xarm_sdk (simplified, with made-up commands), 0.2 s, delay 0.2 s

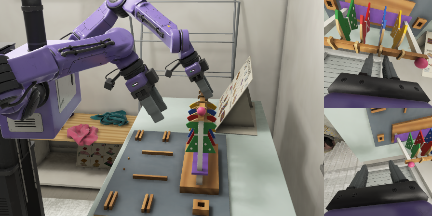R 459 -234 355, 50 -4 -86, 8 100 0, 60. L 612 62 305, 49 -4 -87, 8 100 0, 29. Base. Camera 521 -1157 740, -5 93 -37, 100 5 -1
right.set_servo_cartesian([458.9, -234.3, 355.1, 180.0, 30.2, 175.5])
right.set_gripper_position(543)
left.set_servo_cartesian([611.9, 62.2, 304.9, 179.9, 29.8, 175.2])
left.set_gripper_position(262)
base.move(0.0, 0.0, 0.0)

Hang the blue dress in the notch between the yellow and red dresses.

right.set_servo_cartesian([458.4, -234.1, 355.5, 180.0, 30.2, 175.5])
left.set_servo_cartesian([571.0, 66.0, 376.7, 179.8, 29.7, 175.1])
left.set_gripper_position(551)
base.move(0.1, 0.0, 0.0)
